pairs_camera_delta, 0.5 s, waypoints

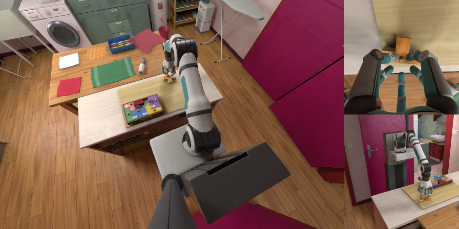R -26 -375 1042, 0 43 90, -82 -52 25, 43, tips 0 -30 146, 27 -9 146, 17 24 146, -17 24 146, -28 -9 146. Base. Camera 869, 0 -43 -90

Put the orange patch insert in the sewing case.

position x=-1 y=+9 z=+21 grip=-27 thumb thumb_x=+0 thumb_y=+15 thumb_z=+0 index index_x=-13 index_y=+4 index_z=+0 middle middle_x=-8 middle_y=-11 middle_z=+0 ring ring_x=+8 ring_y=-11 ring_z=+0 little little_x=+13 little_y=+4 little_z=+0 | base forward=+0 left=+0 turn_left=+0.0
